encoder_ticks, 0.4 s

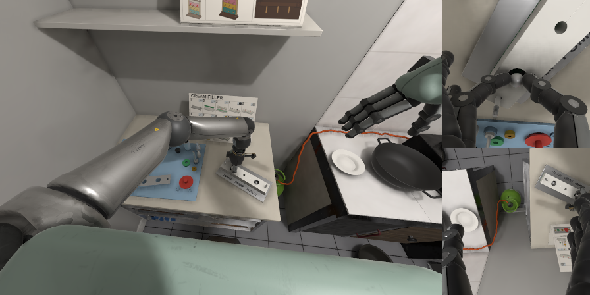R joints 170 47 -146 117 -83 46 47, 409 -344 1360, 0 0 -100, 0 100 0, 126, tips 0 -75 145, 23 74 147, 0 74 147, -23 74 147. L joints 75 -6 -110 55 -71 -4 155, 540 -20 886, 0 9 -100, -100 -4 0, 12, tips 0 16 144, 23 -78 145, 0 -14 146, -23 -78 145. Torso joints 891. Base. Camera 129 5 1609, 60 6 -80, 10 -99 0
3979,2578,386,3376,1099,2568,2582,126,0,-75,145,23,74,147,0,74,147,-23,74,147,2904,1984,800,2673,1237,1998,3817,12,0,16,144,23,-78,145,0,-14,146,-23,-78,145,891,0,0,2048

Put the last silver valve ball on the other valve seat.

3978,2577,386,3374,1099,2568,2581,126,0,-75,145,23,74,147,0,74,147,-23,74,147,2904,1983,799,2670,1237,1999,3816,116,0,68,148,23,-75,147,0,-66,149,-23,-74,146,891,0,0,2048
